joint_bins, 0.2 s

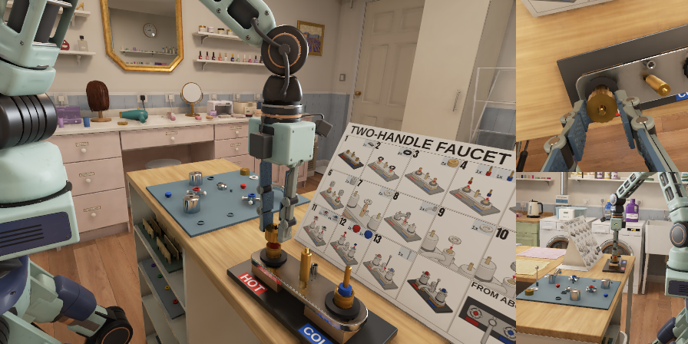R joints 46 26 5 103 -3 51 -45, 386 -327 116, 0 -1 -100, 9 -100 1, 34. Torso joints 324. Base. Camera 90 -685 362, 55 77 -31, 82 -57 3

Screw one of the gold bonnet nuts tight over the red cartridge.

128 129 128 129 128 126 128 46 128 128 128 128
